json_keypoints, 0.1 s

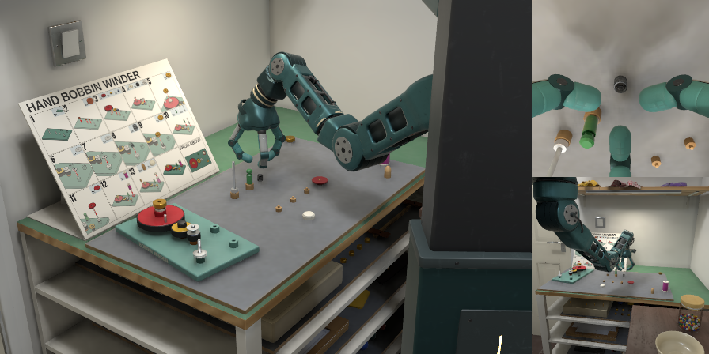R 504 376 52, -1 0 -100, -28 -96 0, 34, tips 0 -26 136, 22 13 136, -22 13 136. Base. Camera -954 266 664, 91 6 -40, 6 -100 -2
{"arm": {"points": [504.6, 376.3, 171.6, 511.2, 402.1, 51.5, 496.0, 350.1, 51.7], "thumb": [0.0, -25.6, 136.5], "index": [22.0, 12.7, 136.2], "middle": [-21.8, 12.6, 136.5]}, "base": [0.0, 0.0, 0.000]}

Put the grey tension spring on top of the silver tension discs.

{"arm": {"points": [504.9, 375.5, 150.5, 512.6, 401.3, 30.4, 497.1, 349.3, 30.5], "thumb": [0.0, -25.5, 136.0], "index": [21.7, 12.7, 135.8], "middle": [-22.1, 12.6, 136.6]}, "base": [-0.1, 0.0, 0.001]}
